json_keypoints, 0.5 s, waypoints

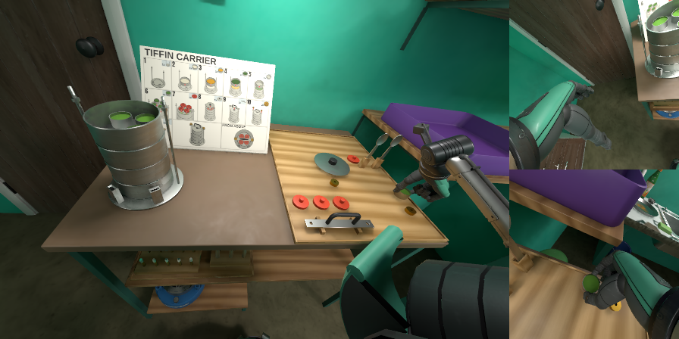R 202 -720 34, 24 -9 -97, -57 -82 -7, 23, tips 15 18 124, 15 69 125, 6 44 72, -10 40 65, -21 39 58. L 458 244 246, 0 0 -100, -100 0 0, 96, tips 15 12 123, 21 -106 124, 4 -106 125, -13 -107 122, -28 -104 102. Base. Head -35 29. Camera 184 -52 394, 57 -50 -65, -56 -82 14
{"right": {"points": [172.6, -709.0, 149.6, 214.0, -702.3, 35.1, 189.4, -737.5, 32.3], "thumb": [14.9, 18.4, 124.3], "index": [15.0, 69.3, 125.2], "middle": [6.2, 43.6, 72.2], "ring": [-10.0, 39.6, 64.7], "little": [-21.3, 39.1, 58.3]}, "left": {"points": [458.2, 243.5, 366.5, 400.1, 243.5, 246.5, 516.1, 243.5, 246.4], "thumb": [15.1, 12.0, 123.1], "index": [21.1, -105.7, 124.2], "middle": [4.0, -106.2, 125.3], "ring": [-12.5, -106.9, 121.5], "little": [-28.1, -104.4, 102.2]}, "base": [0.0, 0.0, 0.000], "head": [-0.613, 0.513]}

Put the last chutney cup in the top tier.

{"right": {"points": [220.2, -686.2, 193.7, 256.7, -679.1, 78.7, 245.0, -704.5, 76.8], "thumb": [16.1, 30.6, 122.8], "index": [16.8, 57.7, 123.1], "middle": [6.2, 43.6, 67.8], "ring": [-10.0, 39.6, 60.8], "little": [-20.2, 40.1, 54.7]}, "left": {"points": [458.2, 243.7, 366.5, 400.1, 243.6, 246.5, 516.1, 243.6, 246.4]}, "head": [-0.611, 0.513]}
